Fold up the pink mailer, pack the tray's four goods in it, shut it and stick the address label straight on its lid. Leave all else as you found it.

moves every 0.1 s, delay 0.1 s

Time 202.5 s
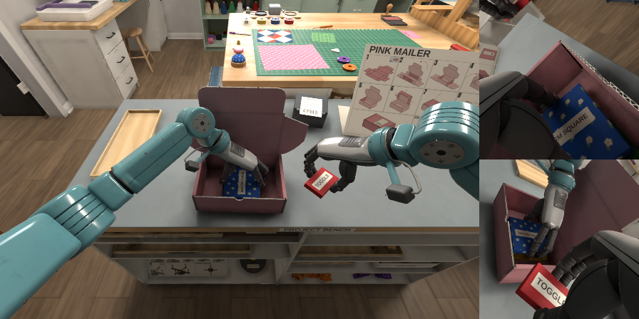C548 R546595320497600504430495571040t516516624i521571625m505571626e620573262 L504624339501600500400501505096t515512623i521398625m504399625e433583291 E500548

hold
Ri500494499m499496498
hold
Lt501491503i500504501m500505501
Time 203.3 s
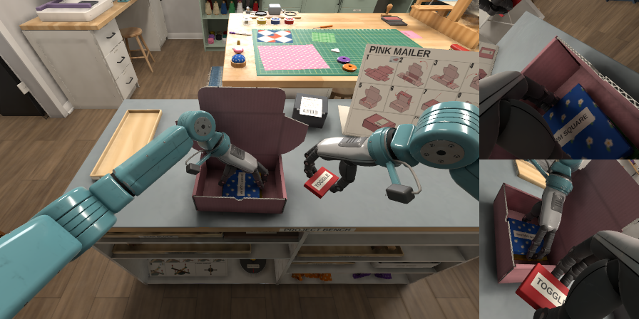C548 R546595320497600504430495571040t516516624i521571625m504571625e620573262 L504625339501600500400501505096t516515622i521398625m504399626e433584290 E500548

Li500496499m500497500
Lt500504498i500494497m500494498
Lm500494498
Lt500501499
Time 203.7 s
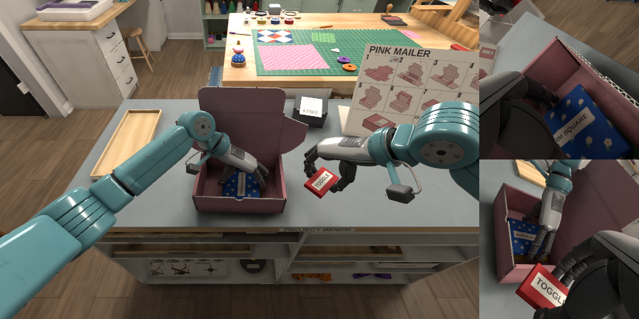C548 R546595320496600504430495571040t516516624i521571625m504571625e620573262 L504625339501600500400501505096t516518621i521393624m504394625e433584290 E500548

hold
hold
hold
Lt499499500
Lt499499500
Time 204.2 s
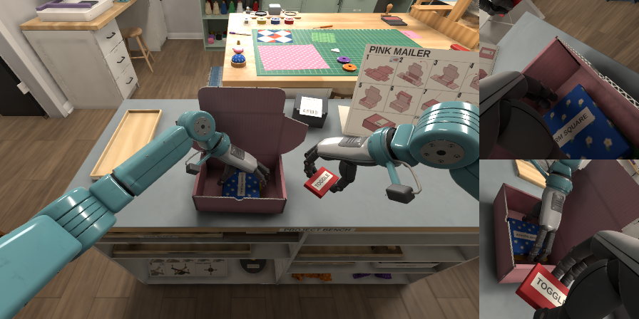C548 R546595320496600504430495571040t516516624i521571625m504571625e620573262 L504625339501600500400501505096t516517621i521391622m504391624e433584290 E500548

Lt500499500
hold
L500498500
L500488500
